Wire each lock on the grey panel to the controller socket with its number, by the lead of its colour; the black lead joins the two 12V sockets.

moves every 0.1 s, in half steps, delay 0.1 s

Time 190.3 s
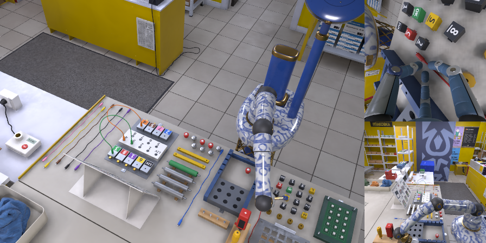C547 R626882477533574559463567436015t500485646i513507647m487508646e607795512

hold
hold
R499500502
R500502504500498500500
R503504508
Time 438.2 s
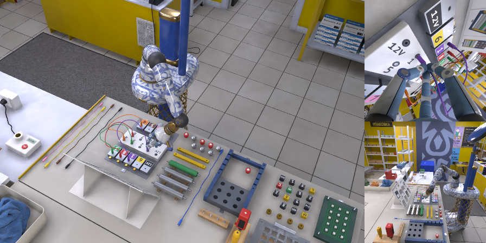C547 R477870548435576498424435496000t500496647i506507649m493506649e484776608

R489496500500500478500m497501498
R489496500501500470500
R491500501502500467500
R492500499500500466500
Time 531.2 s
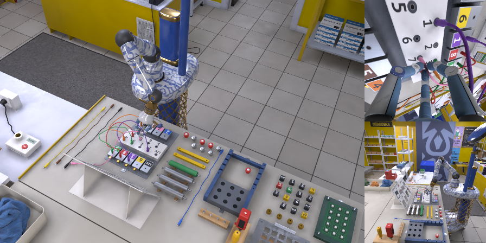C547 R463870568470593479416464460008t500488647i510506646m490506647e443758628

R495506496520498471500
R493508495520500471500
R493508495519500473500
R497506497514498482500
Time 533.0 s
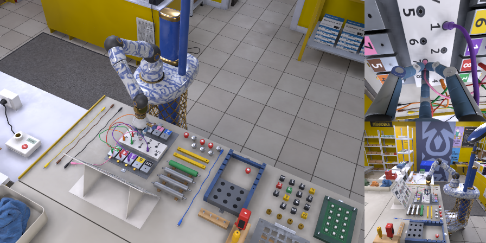C547 R463874568495600497411494455003t500490646i508505646m492505647e428768629

R502518501
R500520500
hold
hold
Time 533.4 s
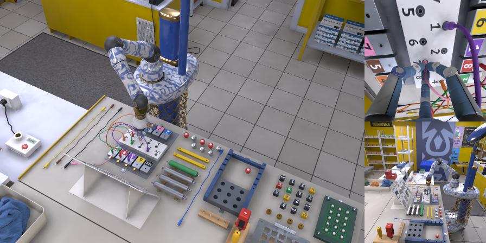C547 R463874568495600497411494455004t500490646i508505646m492505647e428768628

hold
R501510503t500504498i493495496m507495496e495508496
R501502503t500500499i498498498m502498498e496504500
R502500501t500496500i503501499m497501499e498502499
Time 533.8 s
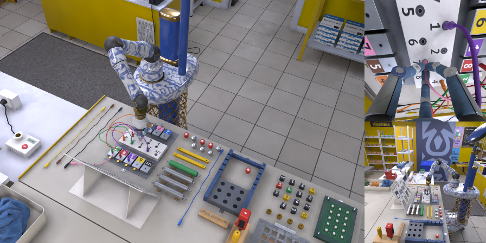C547 R462874568495600497411494455004t500491646i509506647m492506647e427768629

R502496501t500495501i504502500m495502500e502498501
R505480504t500495501i504502500e503490508
R510460506i503501501e507478516
R525440514t500499500e514466520
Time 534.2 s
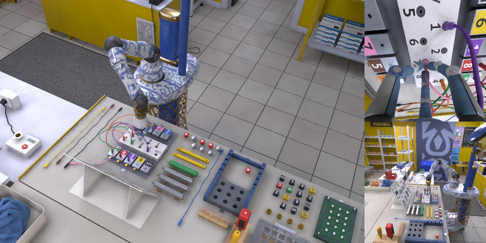C547 R463871569495600497411495455013t500485647i512508646m487507646e428766630

R538426519e520458525
R536410518500498500500e519456533
R520396514502494501500e512458541
R494390509500486500500e504462551
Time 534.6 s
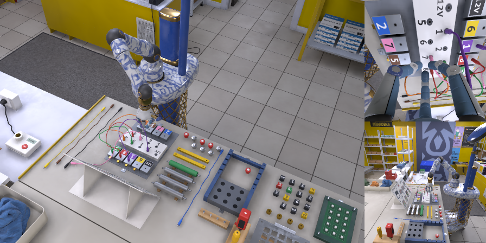C547 R470855572495600496411494454015t500485647i514508647m487508647e432757638

R471394504497478501500i499500500e495468556
R444408495494466504500e483480555
R422424485491456507500e470492550
R400448471488448508500e455510538
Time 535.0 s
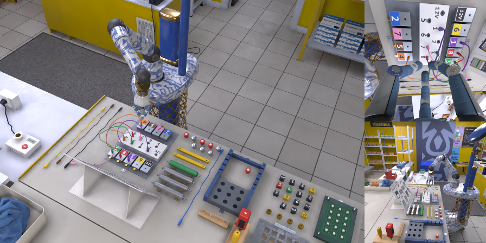C547 R462834572494600492422491438015t500485647i513508647m487508647e429752649

R386470462488444508500e445528526
R374494455489438513500e437544518
R371510452486436514500e435552511
R370524449487432516500e437560508
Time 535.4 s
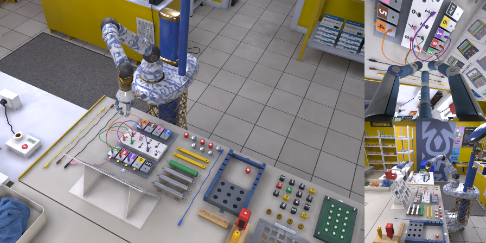C547 R438829564493598481455480413014t500485647i513508647m487508647e416760654

R373536446486430518500e440568500
R376550443489428522500e445578492
R381562443491428522500e451584483
R390574442491430522500e461588474
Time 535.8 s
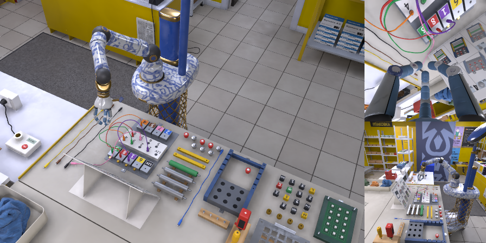C547 R412837553494595470505471405014t500485647i513508647m487508647e405776652

R401582440493434523500e471590469
R415586437493438523500
R429588434493444523500
R442590434494448521500
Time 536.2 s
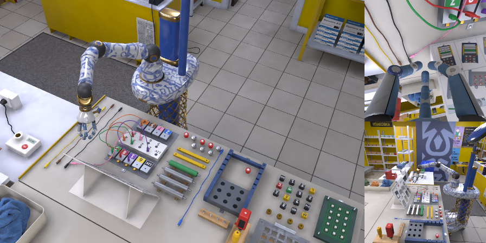C547 R395851542496593465547470417014t500485647i513508647m487508647e401790646

R456588436496454520500
R471590442498464516500
R484588449499472514500
R494572459500482511500e533558455
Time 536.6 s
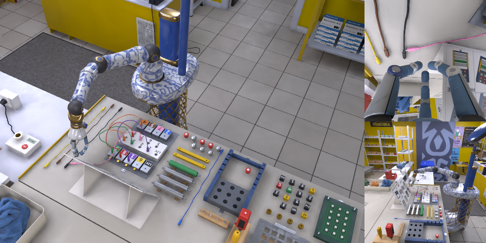C547 R385869529497592462574476438014t500485647i513508647m487508647e404806633

R503550471500492506500
R505528483499498504500
hold
hold
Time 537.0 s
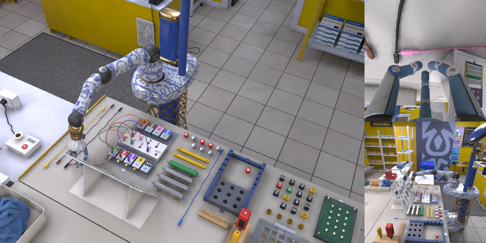C547 R384881523496592461581480444014t500485647i513508647m487508647e410815625

R500500500500500500500
hold
hold
R497508503
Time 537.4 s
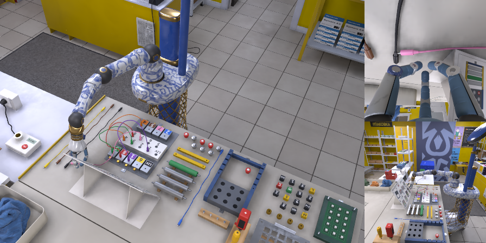C547 R384881523496592461581480444014t500485647i513508647m487508647e410815625

R494518504
R496522505
R499518504
R501512509
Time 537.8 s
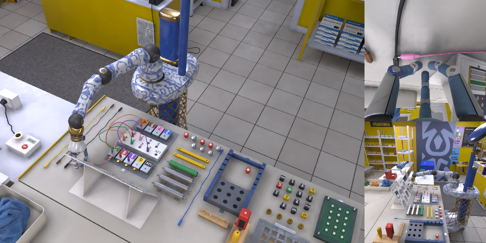C547 R384884523496592461581480444014t500485647i513508647m487508647e409817626

R503506514
R503502519
R503502520i501500500
R504502523
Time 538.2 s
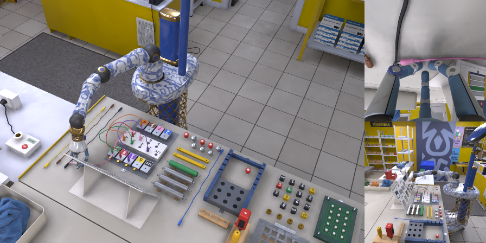C547 R384885526496592461581480444014t500486646i512508647m487508647e407816629

R503502525t500499501
R504500523
R505500521t500498501
R503502519
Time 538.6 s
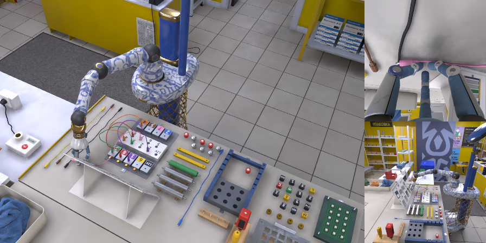C547 R385885530495592461581480444013t500486646i512508646m487508647e403814634

R504500517t500497501
R503496510e493500512
R499490502500498500500e497502501
R499478497501490503500t500498501e501496503
